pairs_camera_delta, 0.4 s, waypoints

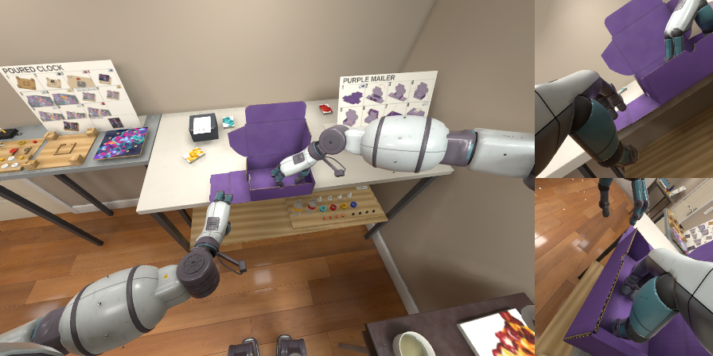R 86 9 794, -4 44 90, -99 9 -9, 45, tips 21 26 153, 29 91 154, 6 91 155. L -139 121 703, 1 5 100, 1 100 -5, 66, tips 21 -17 153, 30 -107 155, 6 -99 154. Base. Head -4 53. Camera 1511, 0 -61 -80

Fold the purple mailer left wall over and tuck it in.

R: position x=+3 y=+8 z=+10 rotation rx=-0.2 ry=+0.2 rz=-0.6 grip=+1 thumb thumb_x=+1 thumb_y=+0 thumb_z=+0 index index_x=+1 index_y=+0 index_z=+1 middle middle_x=+0 middle_y=+0 middle_z=+0 | L: position x=-22 y=+42 z=+9 rotation rx=+9.7 ry=+1.0 rz=+1.3 grip=+12 thumb thumb_x=+0 thumb_y=+7 thumb_z=+0 index index_x=+0 index_y=-7 index_z=+0 middle middle_x=+0 middle_y=-7 middle_z=+0 | base forward=+0 left=+0 turn_left=+0.0
